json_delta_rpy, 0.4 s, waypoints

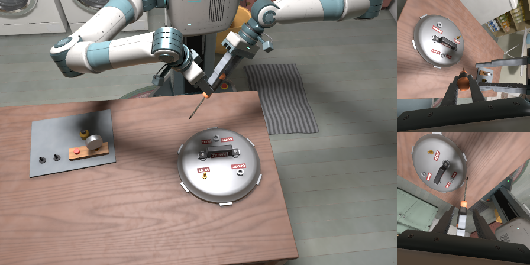R 531 -111 278, -18 42 -89, -92 -38 0, 56. L 510 -61 256, 25 -59 -77, 29 -71 64, 29. Base. Camera 1210 -301 1109, -52 14 -85, 22 97 3

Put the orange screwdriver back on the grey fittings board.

{"right": {"position": {"x": -9.5, "y": 23.9, "z": -50.9}, "rotation": {"roll": 0.0, "pitch": -0.1, "yaw": 0.0}}, "left": {"position": {"x": 0.2, "y": 0.2, "z": 0.1}, "rotation": {"roll": 0.1, "pitch": -0.1, "yaw": -0.1}, "grip": 0.15}, "base": {"forward": 0.1, "left": 0.0, "turn_left": 0.0}}
